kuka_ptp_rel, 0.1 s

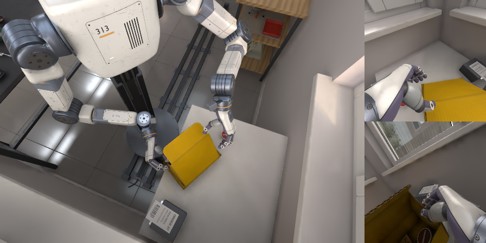R joints -7 16 -51 102 -73 -66 158, 451 -75 123, 84 35 -41, 44 -88 15, 0, tips 17 41 124, 21 56 125, 4 52 125, -13 48 122, -28 50 109. L joints 29 45 -45 123 33 -73 86, 486 123 230, -2 -50 -86, -94 -28 18, 66, tips 15 -6 124, 21 -87 126, 4 -87 125, -12 -88 122, -28 -90 109. Torso joints 874. Base. Camera 609 -113 923, -33 23 -91, 57 82 0

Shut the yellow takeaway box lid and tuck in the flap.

R: PTP_REL {A1 -0.03, A2 0.00, A3 -0.01, A4 0.11, A5 -0.01, A6 -0.04, A7 -0.08}
L: PTP_REL {A1 3.36, A2 -4.06, A3 -2.83, A4 -1.10, A5 0.30, A6 -5.00, A7 -0.59}
L: GRIP(65.6)
